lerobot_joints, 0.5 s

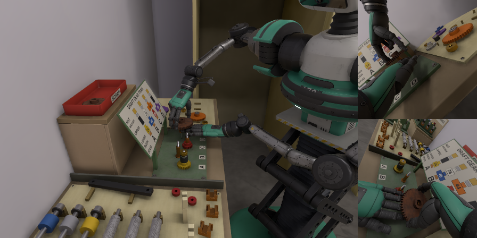R joints 88 114 -103 130 85 -34 -10, 350 -380 90, 1 0 -100, 92 39 1, 84, tips 15 -1 124, 24 98 125, 6 99 125, -10 43 56, -22 42 51. L joints 30 -10 -87 83 -27 -49 57, 280 -330 -16, 28 -32 -90, -59 68 -43, 32, tips 55 -104 74, 27 -144 97, 6 -157 97, -19 -149 92, -40 -122 85. Torso joints 236. Base. Camera 740 356 547, -40 -79 -47, -88 47 -3
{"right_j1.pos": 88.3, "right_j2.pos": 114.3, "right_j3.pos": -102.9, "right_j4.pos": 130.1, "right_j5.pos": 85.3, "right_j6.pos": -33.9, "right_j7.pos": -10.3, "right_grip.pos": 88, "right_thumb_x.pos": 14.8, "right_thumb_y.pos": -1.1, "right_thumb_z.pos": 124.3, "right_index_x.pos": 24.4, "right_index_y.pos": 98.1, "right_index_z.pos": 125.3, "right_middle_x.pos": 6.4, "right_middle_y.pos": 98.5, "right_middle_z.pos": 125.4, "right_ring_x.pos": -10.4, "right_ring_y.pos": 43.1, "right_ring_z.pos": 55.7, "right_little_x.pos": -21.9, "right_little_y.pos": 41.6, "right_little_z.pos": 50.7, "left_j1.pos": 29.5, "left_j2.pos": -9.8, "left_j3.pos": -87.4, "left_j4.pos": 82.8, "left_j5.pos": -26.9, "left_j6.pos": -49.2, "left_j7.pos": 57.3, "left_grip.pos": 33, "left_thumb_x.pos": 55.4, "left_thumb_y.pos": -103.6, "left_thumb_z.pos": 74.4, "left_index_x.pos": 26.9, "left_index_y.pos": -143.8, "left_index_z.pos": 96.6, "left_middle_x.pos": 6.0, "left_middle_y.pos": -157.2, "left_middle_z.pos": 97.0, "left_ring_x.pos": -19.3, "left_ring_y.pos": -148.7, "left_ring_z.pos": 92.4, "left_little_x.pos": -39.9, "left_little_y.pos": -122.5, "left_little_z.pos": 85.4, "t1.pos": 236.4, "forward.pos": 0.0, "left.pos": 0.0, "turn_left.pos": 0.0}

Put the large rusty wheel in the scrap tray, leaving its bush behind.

{"right_j1.pos": 89.0, "right_j2.pos": 115.9, "right_j3.pos": -99.8, "right_j4.pos": 131.6, "right_j5.pos": 87.5, "right_j6.pos": -37.0, "right_j7.pos": -10.6, "right_grip.pos": 73, "right_thumb_x.pos": 17.6, "right_thumb_y.pos": 46.5, "right_thumb_z.pos": 118.0, "right_index_x.pos": 21.7, "right_index_y.pos": 72.2, "right_index_z.pos": 126.2, "right_middle_x.pos": 6.4, "right_middle_y.pos": 75.4, "right_middle_z.pos": 123.7, "right_ring_x.pos": -10.6, "right_ring_y.pos": 43.5, "right_ring_z.pos": 55.5, "right_little_x.pos": -21.4, "right_little_y.pos": 41.2, "right_little_z.pos": 51.5, "left_j1.pos": 30.6, "left_j2.pos": -9.3, "left_j3.pos": -87.1, "left_j4.pos": 85.6, "left_j5.pos": -19.5, "left_j6.pos": -54.2, "left_j7.pos": 52.7, "left_grip.pos": 30, "left_thumb_x.pos": 55.8, "left_thumb_y.pos": -103.8, "left_thumb_z.pos": 73.6, "left_index_x.pos": 27.5, "left_index_y.pos": -142.9, "left_index_z.pos": 97.0, "left_middle_x.pos": 2.2, "left_middle_y.pos": -149.6, "left_middle_z.pos": 105.9, "left_ring_x.pos": -15.9, "left_ring_y.pos": -140.5, "left_ring_z.pos": 101.6, "left_little_x.pos": -39.9, "left_little_y.pos": -122.5, "left_little_z.pos": 85.4, "t1.pos": 236.6, "forward.pos": 0.2, "left.pos": -0.2, "turn_left.pos": 0.0}
